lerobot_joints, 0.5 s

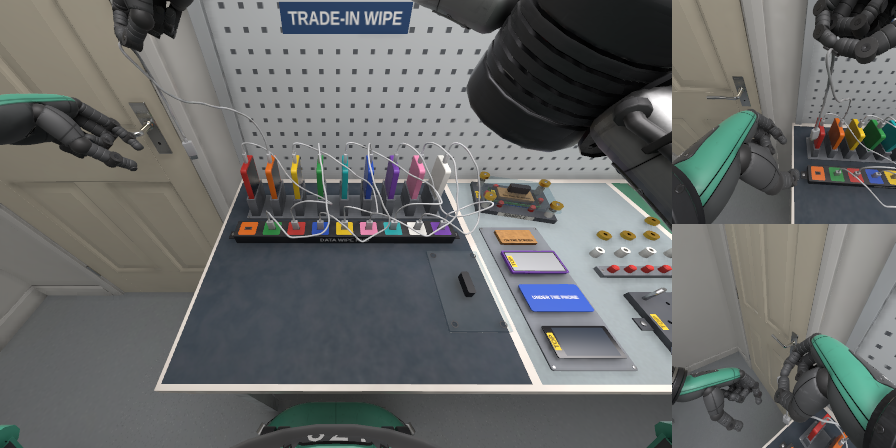R joints 112 -8 -81 51 108 -51 34, 512 281 403, -25 53 -81, 81 57 13, 0, tips 18 39 107, 19 52 108, 6 44 64, -10 42 57, -22 41 52. L joints 110 99 -91 124 88 -54 59, 458 324 278, 20 -54 -81, -94 -35 0, 26, tips 15 -19 124, 15 -75 125, 7 -44 74, -10 -40 66, -22 -39 60. Torso joints 286. Base. Head 0 43. Camera 118 0 489, 67 0 -74, 0 -100 0
{"right_j1.pos": 112.2, "right_j2.pos": -7.7, "right_j3.pos": -81.5, "right_j4.pos": 50.6, "right_j5.pos": 108.4, "right_j6.pos": -50.8, "right_j7.pos": 34.2, "right_grip.pos": 0, "right_thumb_x.pos": 17.6, "right_thumb_y.pos": 39.3, "right_thumb_z.pos": 106.6, "right_index_x.pos": 19.4, "right_index_y.pos": 52.3, "right_index_z.pos": 108.0, "right_middle_x.pos": 6.1, "right_middle_y.pos": 44.2, "right_middle_z.pos": 64.3, "right_ring_x.pos": -10.5, "right_ring_y.pos": 41.9, "right_ring_z.pos": 57.4, "right_little_x.pos": -21.6, "right_little_y.pos": 40.9, "right_little_z.pos": 52.2, "left_j1.pos": 110.4, "left_j2.pos": 99.4, "left_j3.pos": -91.4, "left_j4.pos": 124.0, "left_j5.pos": 88.4, "left_j6.pos": -54.1, "left_j7.pos": 59.3, "left_grip.pos": 27, "left_thumb_x.pos": 14.7, "left_thumb_y.pos": -18.6, "left_thumb_z.pos": 124.2, "left_index_x.pos": 15.3, "left_index_y.pos": -75.1, "left_index_z.pos": 125.4, "left_middle_x.pos": 6.5, "left_middle_y.pos": -43.8, "left_middle_z.pos": 74.3, "left_ring_x.pos": -9.7, "left_ring_y.pos": -40.3, "left_ring_z.pos": 65.8, "left_little_x.pos": -21.6, "left_little_y.pos": -38.8, "left_little_z.pos": 59.9, "t1.pos": 286.0, "forward.pos": 0.0, "left.pos": 0.0, "turn_left.pos": 0.0, "pan.pos": 0.0, "tilt.pos": 43.3}

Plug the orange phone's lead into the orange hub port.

{"right_j1.pos": 112.2, "right_j2.pos": -7.7, "right_j3.pos": -81.5, "right_j4.pos": 50.7, "right_j5.pos": 108.4, "right_j6.pos": -50.8, "right_j7.pos": 34.2, "right_grip.pos": 0, "right_thumb_x.pos": 18.4, "right_thumb_y.pos": 43.5, "right_thumb_z.pos": 104.8, "right_index_x.pos": 19.1, "right_index_y.pos": 48.7, "right_index_z.pos": 106.5, "right_middle_x.pos": 6.1, "right_middle_y.pos": 44.2, "right_middle_z.pos": 64.2, "right_ring_x.pos": -10.4, "right_ring_y.pos": 41.7, "right_ring_z.pos": 57.6, "right_little_x.pos": -21.1, "right_little_y.pos": 40.5, "right_little_z.pos": 52.2, "left_j1.pos": 108.1, "left_j2.pos": 90.1, "left_j3.pos": -92.0, "left_j4.pos": 120.0, "left_j5.pos": 83.5, "left_j6.pos": -51.4, "left_j7.pos": 66.3, "left_grip.pos": 27, "left_thumb_x.pos": 14.8, "left_thumb_y.pos": -18.4, "left_thumb_z.pos": 124.2, "left_index_x.pos": 15.4, "left_index_y.pos": -75.8, "left_index_z.pos": 125.4, "left_middle_x.pos": 6.5, "left_middle_y.pos": -44.1, "left_middle_z.pos": 73.8, "left_ring_x.pos": -9.7, "left_ring_y.pos": -40.2, "left_ring_z.pos": 65.9, "left_little_x.pos": -21.2, "left_little_y.pos": -39.0, "left_little_z.pos": 59.8, "t1.pos": 286.0, "forward.pos": 0.0, "left.pos": -0.1, "turn_left.pos": 0.0, "pan.pos": 0.0, "tilt.pos": 43.3}
